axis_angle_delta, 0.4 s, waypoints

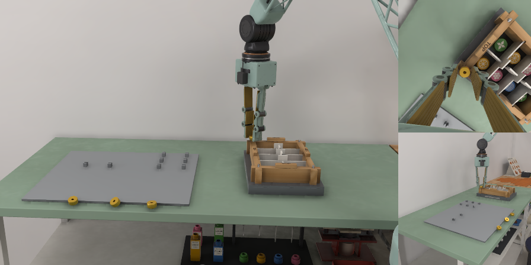R 688 -239 105, 0 0 -100, -94 34 0, 35. Base. Camera -93 950 530, 62 -73 -29, -76 -65 0

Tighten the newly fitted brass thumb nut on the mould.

position: 0.0 0.0 0.0; rotation: 0.00 0.00 1.00 37.4
